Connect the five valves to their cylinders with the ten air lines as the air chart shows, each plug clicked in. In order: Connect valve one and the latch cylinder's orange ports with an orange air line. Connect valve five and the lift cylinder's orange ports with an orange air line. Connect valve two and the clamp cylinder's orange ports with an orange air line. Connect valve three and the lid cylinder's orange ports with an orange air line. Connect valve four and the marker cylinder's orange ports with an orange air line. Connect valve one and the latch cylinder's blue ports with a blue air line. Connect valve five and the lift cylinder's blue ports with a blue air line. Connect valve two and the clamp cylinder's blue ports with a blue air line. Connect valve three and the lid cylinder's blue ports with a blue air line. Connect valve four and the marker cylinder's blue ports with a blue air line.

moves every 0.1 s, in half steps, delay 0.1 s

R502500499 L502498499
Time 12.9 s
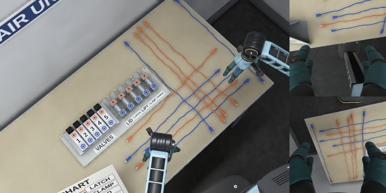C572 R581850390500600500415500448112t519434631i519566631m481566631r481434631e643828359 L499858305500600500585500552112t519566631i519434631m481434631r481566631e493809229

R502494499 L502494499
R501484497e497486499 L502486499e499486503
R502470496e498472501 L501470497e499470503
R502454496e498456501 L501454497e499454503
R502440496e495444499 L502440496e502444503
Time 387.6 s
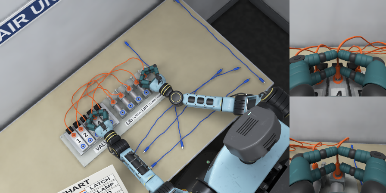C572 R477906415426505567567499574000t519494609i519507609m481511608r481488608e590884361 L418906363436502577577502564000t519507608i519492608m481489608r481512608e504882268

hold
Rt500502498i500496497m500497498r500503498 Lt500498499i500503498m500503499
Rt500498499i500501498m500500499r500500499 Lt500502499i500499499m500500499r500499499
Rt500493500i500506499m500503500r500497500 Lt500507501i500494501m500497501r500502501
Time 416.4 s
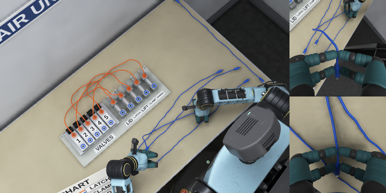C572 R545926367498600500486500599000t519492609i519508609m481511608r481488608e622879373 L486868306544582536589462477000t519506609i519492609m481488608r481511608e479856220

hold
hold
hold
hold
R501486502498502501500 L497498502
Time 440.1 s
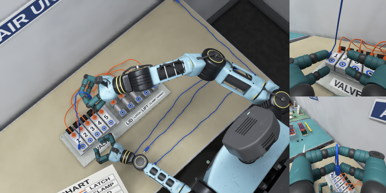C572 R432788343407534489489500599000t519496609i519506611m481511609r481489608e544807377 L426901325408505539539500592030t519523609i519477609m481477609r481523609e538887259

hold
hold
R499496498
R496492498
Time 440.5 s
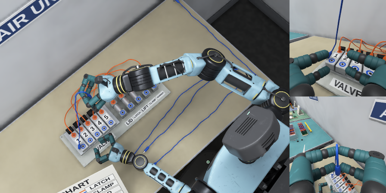C572 R432788343407534489489500599000t519496609i519506611m481511609r481489608e544807377 L426901325408505539539500592030t519523609i519477609m481477609r481523609e538887259

R492490498
R492488498
R490486499
R490486499
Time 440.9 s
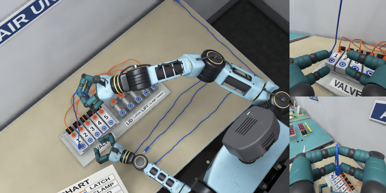C572 R430787343407534489489500599000t519496609i519506611m481511609r481489608e543806375 L426901325408505538539500592030t519523609i519477609m481477609r481523609e538887259

R490486499
R493488500
R495488499
R497490499
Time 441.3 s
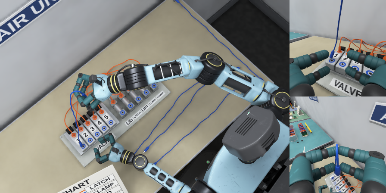C572 R428785343407534489489500599000t519496609i519506611m481511609r481489608e542804372 L426901325408505538539500592030t519523609i519477609m481477609r481523609e538887259

hold
hold
R503498501
hold
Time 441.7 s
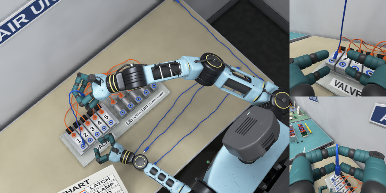C572 R428784343407534489489500599000t519496609i519506611m481511609r481489608e542803370 L426901325408505538539500592030t519523609i519477609m481477609r481523609e538887259

hold
hold
hold
hold
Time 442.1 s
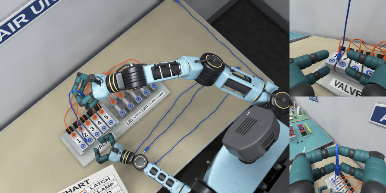C572 R427784343407534489489500599000t519496609i519506611m481511609r481489608e542803370 L426901325408505539539500592030t519523609i519477609m481477609r481523609e538887259

hold
hold
hold
hold
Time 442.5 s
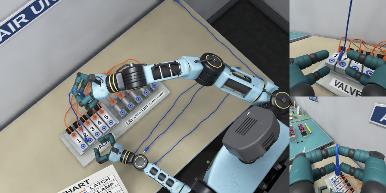C572 R427784343407534489489500599000t519496609i519506611m481511609r481489608e542803370 L426901325408505539539500592030t519523609i519477609m481477609r481523609e538887259

hold
hold
hold
hold
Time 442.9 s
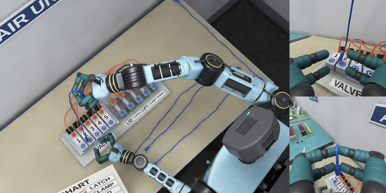C572 R427784343407534489489500599000t519496609i519506611m481511609r481489608e542803370 L426901325408505539539500592030t519523609i519477609m481477609r481523609e538887259

hold
hold
hold
hold
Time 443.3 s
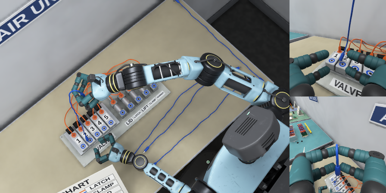C572 R427784343407534489489500599000t519496609i519506611m481511609r481489608e542803370 L426901325408505539539500592030t519523609i519477609m481477609r481523609e538887259

hold
hold
hold
hold
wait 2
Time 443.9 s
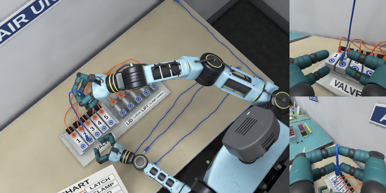C572 R427784343407534489489500599000t519496609i519506611m481511609r481489608e542803370 L426901325408505539539500592030t519523609i519477609m481477609r481523609e538887259

Le486502487
Le476504475
L503498501e470504469
L499500503e473504476
L496500505496500500500e477502492
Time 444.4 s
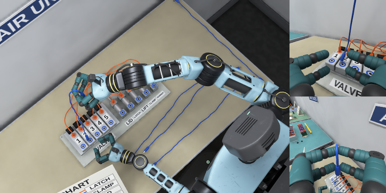C572 R428784343407534489489500599000t519496609i519506611m481511609r481489608e542803370 L426901325408505538538500592030t519523609i519477609m481477609r481523609e536888256

L489502513492498498500e486502515
L483504519486498496500
L478506526483498494500
L476508530480498493500
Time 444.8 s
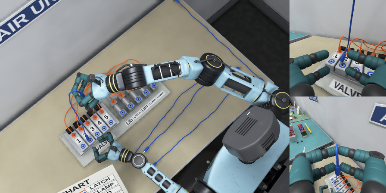C572 R427784343407534489489500599000t519496609i519506611m481511609r481489608e542803370 L424902326408508537538503593030t519523609i519477609m481477609r481523609e533888256

L474508531479496491500
L474508531477496492500
L475508528480496493500
L478506526483498494500
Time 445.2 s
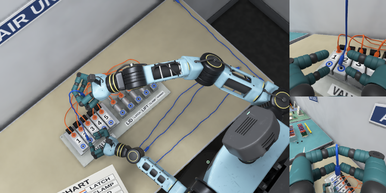C572 R427784343407534489489500599000t519496609i519506611m481511609r481489608e542803370 L419903331407515534536513592030t519523609i519477609m481477609r481523609e528888262

L483504519485498495500
L491502512
L497500506
hold
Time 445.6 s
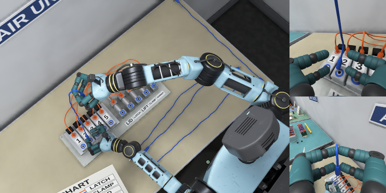C572 R427784343407534489489500599000t519496609i519506611m481511609r481489608e542803370 L416905335407521531535520591030t519523609i519477609m481477609r481523609e524887266

hold
hold
L497500502498500501500i500501500
L490502506496502500500t500498499i500504499m500503499r500497499
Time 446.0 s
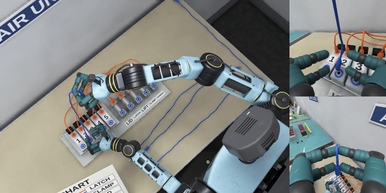C572 R428784343407534489489500599000t519496609i519506611m481511609r481489608e542803370 L416905335407521531535520591030t519523609i519477609m481477609r481523609e523887266

L484504512494502501500t500497500i500502500m500502500r500498500
L480506514491502501500t500498499i500503498m500503499r500497499
L480504514492502502500t500500501i500501500m500500501r500500501
L484504512494502501500t500500501i500500501m500500501r500500501
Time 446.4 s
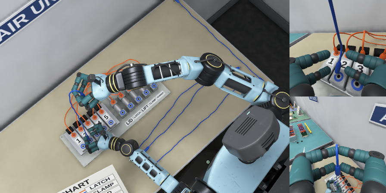C572 R427784343407534489489500599000t519496609i519506611m481511609r481489608e542803370 L413906337408522531536523590025t519521609i519480609m481479608r481521609e520886268

L491502508496502500500i500499501
L498500504t500499500
hold
hold
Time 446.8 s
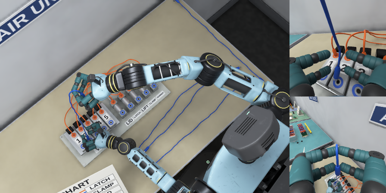C572 R427784343407534489489500599000t519496609i519506611m481511609r481489608e542803370 L411907338408523531537526589025t519521609i519480609m481479609r481521609e517886269

hold
Lt500495500i500505500m500505500r500495500
hold
Lt500495500i500505500m500505500r500495500
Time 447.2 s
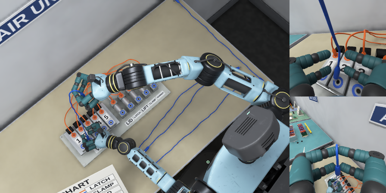C572 R427784343407534489489500599000t519496609i519506611m481511609r481489608e542803370 L411907338408523532537526589021t519518609i519481609m481481609r481519609e517886269

Lt500495500i500505500m500505500r500495500
Lt500495500i500505500m500505500r500495500
Lt500495500i500505500m500505500r500495500
Lt500495500i500505500m500505500r500495500
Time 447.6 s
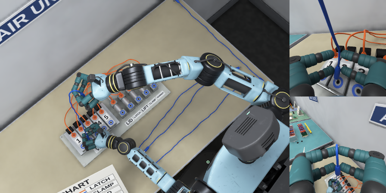C572 R427784343407534489489500599000t519496609i519506611m481511609r481489608e542803370 L411907338408523532537526589009t519512609i519487609m481487609r481513610e517886269

Lt500495500i500505500m500500499r500500499
Lt500495500i500505500
Lt500494500i500505500
Lt500499499i500502499m500501499r500499499
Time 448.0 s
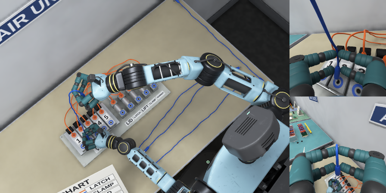C572 R427784343407534489489500599000t519496609i519506611m481511609r481489608e542803370 L411907338408523532537526589001t519508611i519491610m481486610r481513609e517886269

Lt500497497i500505497m500505498r500495498
Lt500495495i500508494m500508496r500492496
Lt500493494i500510492m500510494r500490494
hold
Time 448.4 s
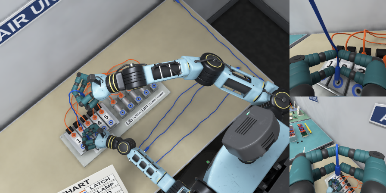C572 R427784343407534489489500599000t519496609i519506611m481511609r481489608e542803370 L411907338408523532537526589000t519507610i519491610m481488609r481512609e517886269

Li500509493
Lr500492495
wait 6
R501502506500502500500 L503492501504498500500
R495508515498502501500 L502484503508498498500
R484524537495498503500 L499466505512502497500
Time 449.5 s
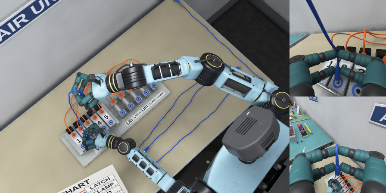C572 R427784343407534490489500599000t519496609i519506611m481511609r481489608e542803370 L411906338408523531537525590000t519507610i519492609m481489609r481511609e517886269

R476540558491492505500 L494446506512506497500
R475562577485486506500 L488426507505512501500
R480580585483482507500 L483412510497512506500
R492594586481484506500 L480406514488506507500
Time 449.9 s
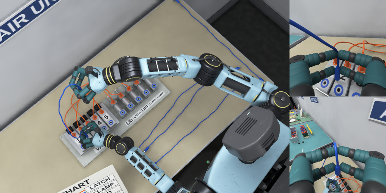C572 R423791352407531483484505599000t519496609i519506611m481511609r481489608e542808372 L409897339409522536540520589000t519507610i519492609m481489609r481511609e516886268

R503602581484490505500e516576544 L478404517486496504500
R514606577488500503500e532576551 L476408523487486498500
R523606572494510501500t500503498i500494496m500497499r500502499e538578550 L476412526490478494500
R527608567499516503500t500502498i500496497m500499499r500501499e541576548 L476420527492474491500
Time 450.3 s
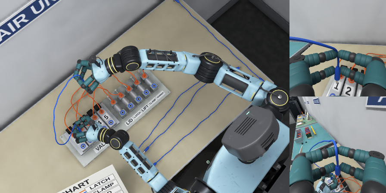C572 R423808365407527477480513597000t519496609i519506611m481511609r481489608e545820380 L405883342408523532537527589000t519507610i519492609m481489609r481511609e508884268

R530608564502520503500t500502498i500497497 L476428527496472489500
R530608561506522506500t500502498 L476434527498476489500
R532610560507524505500t500501498 L476442526501480490500
R534610559510524506500i500497497 L475452524502486492500
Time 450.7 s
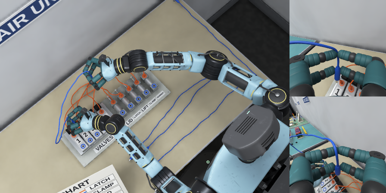C572 R426824375404526486489512599000t519496609i519507611m481512609r481488609e552833387 L401873346406528519527528592000t519507610i519492609m481489609r481511609e503877281

R536610555510524506500 L474460519500490493500
R538610554511524503500 L476470514501496495500
R541610551511524503500t500501499 L478480506504500495500
R545612541513522502500i500498498e545578486 L482492497509502499500
